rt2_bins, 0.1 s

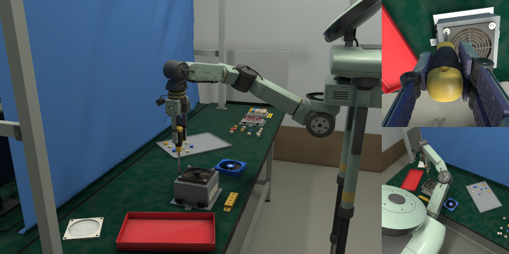R 721 325 270, 0 0 -100, -15 -99 0, 30. Base. Camera 257 1463 712, 32 -89 -31, -94 -33 -2

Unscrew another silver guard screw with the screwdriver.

0 128 128 128 128 128 83 210 128 128 128
